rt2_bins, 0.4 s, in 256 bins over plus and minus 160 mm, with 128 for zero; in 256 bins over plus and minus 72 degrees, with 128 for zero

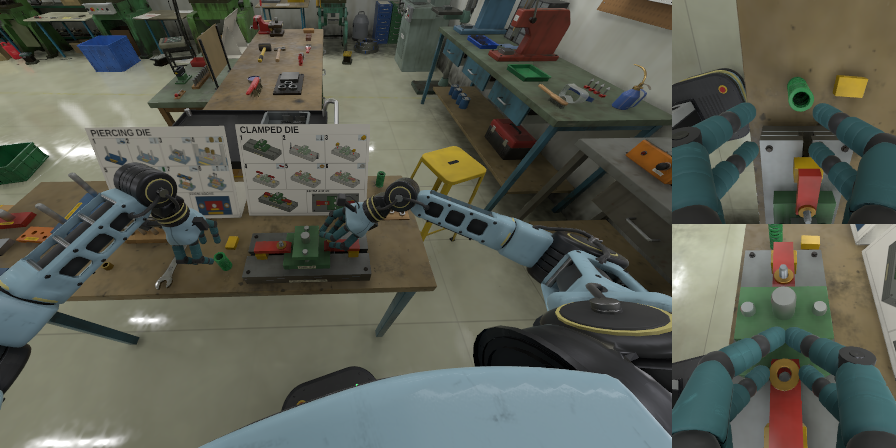R 462 -101 133, 19 72 -67, 97 -26 0, 0, tips 19 -5 130, 19 8 130, -19 20 131, -19 -20 131. L 506 210 134, 1 -1 -100, 97 -26 1, 44, tips 19 30 130, 19 -30 131, -19 -30 131, -19 30 130. Base. Camera 126 -22 624, 59 -18 -79, -28 -96 0

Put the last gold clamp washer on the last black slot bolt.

0 129 127 119 128 128 128 254 128 128 128 128 128 128 128 128 128 128 128 128 128 128 128 128 128 128 154 128 128 128 128 128 128 128 128 128 128 128 128 128 128 128
